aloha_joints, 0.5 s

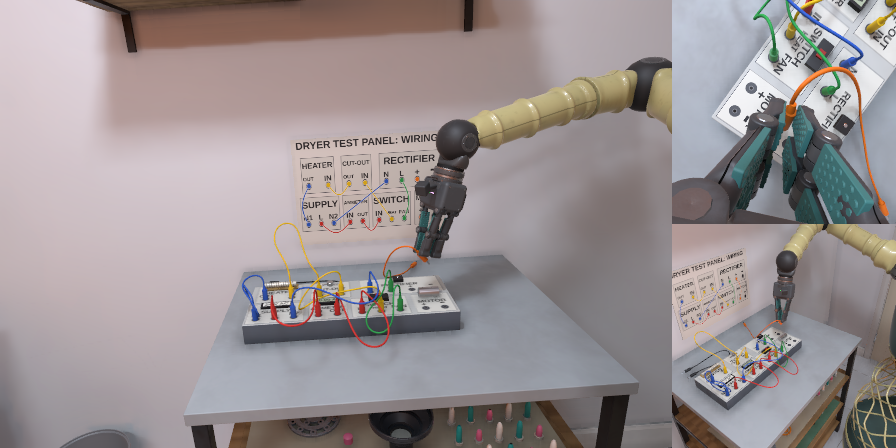R joints 119 55 63 123 -77 -62 -2, 643 -162 157, 13 26 -96, 90 -43 1, 10. Torso joints 530. Camera 176 597 499, 66 -68 -30, -73 -68 -6
[2.074, 0.954, 1.101, 2.139, -1.352, -1.081, -0.033, 0.09, 0.530]

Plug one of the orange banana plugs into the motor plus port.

[1.930, 1.062, 1.084, 2.260, -1.495, -0.728, -0.083, 0.05, 0.531]
